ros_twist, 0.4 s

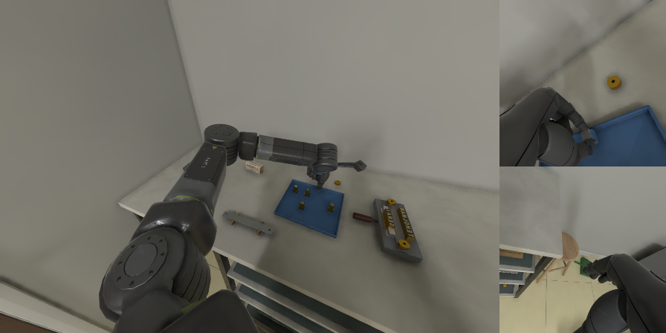R 320 -388 241, 0 0 -100, 100 0 0, 96, tips 15 -12 123, 21 106 124, 4 106 125, -13 107 122, -28 104 102. L 581 352 29, 0 0 -100, -80 -59 0, 1, tips 15 -35 124, 16 -59 125, 6 -44 71, -10 -40 63, -21 -39 57. Base. Head 56 32. Camera 86 73 500, 43 70 -57, 82 -57 -7

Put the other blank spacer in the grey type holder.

right_twist: {linear: {x: 0.000, y: 0.000, z: 0.000}, angular: {x: 0.00, y: 0.00, z: 0.00}}
right_gripper: {position: 0.096}
right_thumb: {thumb_x: 0.000, thumb_y: 0.000, thumb_z: 0.000}
right_index: {index_x: 0.000, index_y: 0.000, index_z: 0.000}
right_middle: {middle_x: 0.000, middle_y: 0.000, middle_z: 0.000}
right_ring: {ring_x: 0.000, ring_y: 0.000, ring_z: 0.000}
right_little: {little_x: 0.000, little_y: 0.000, little_z: 0.000}
left_twist: {linear: {x: -0.002, y: 0.002, z: 0.084}, angular: {x: 0.00, y: 0.00, z: 0.00}}
left_gripper: {position: 0.000}
left_thumb: {thumb_x: 0.000, thumb_y: 0.000, thumb_z: 0.000}
left_index: {index_x: 0.000, index_y: 0.000, index_z: 0.000}
left_middle: {middle_x: 0.000, middle_y: 0.000, middle_z: -0.007}
left_ring: {ring_x: 0.000, ring_y: 0.000, ring_z: -0.009}
left_little: {little_x: -0.001, little_y: 0.000, little_z: -0.004}
cmd_vel: {linear: {x: 0.000, y: 0.000}, angular: {z: 0.000}}
head: {pan: 0.00, tilt: 0.00}
